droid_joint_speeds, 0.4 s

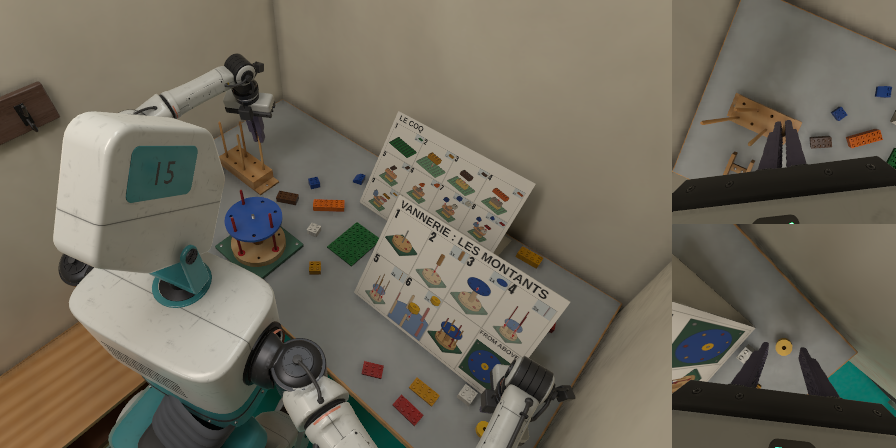R joints 92 121 -86 111 91 -95 61, 198 -590 827, 0 0 -100, -95 -32 0, 56. L joints 112 22 -111 48 -74 86 -141, 656 251 947, 19 6 -98, 27 -96 0, 7. Torso joints 237. Base. Camera -184 -427 1812, 57 28 -77, 45 -89 0

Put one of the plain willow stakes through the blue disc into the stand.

[0.00, 0.00, 0.00, 0.00, 0.00, 0.00, 0.00, 0.56, 0.32, -0.05, 0.09, 0.00, 0.09, 0.32, -0.13, 1.00, 0.001, 0.000, 0.000, 0.000]
